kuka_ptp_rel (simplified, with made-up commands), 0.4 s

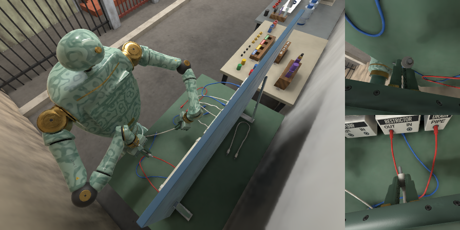R joints 68 33 -101 137 66 -117 140, 337 -94 969, 50 5 -87, 8 -100 -1, 12. L joints 60 41 -85 88 127 -91 105, 361 164 884, -44 -35 -83, 63 -78 0, 5. Torso joints 415. Base. Camera 647 -221 1859, -32 40 -86, 84 55 -6

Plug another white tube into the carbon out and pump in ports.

R: GRIP(0.0)
L: PTP_REL {A1 -3.15, A2 -2.86, A3 0.83, A4 -8.37, A5 3.95, A6 -1.24, A7 -6.65}
L: GRIP(0.0)
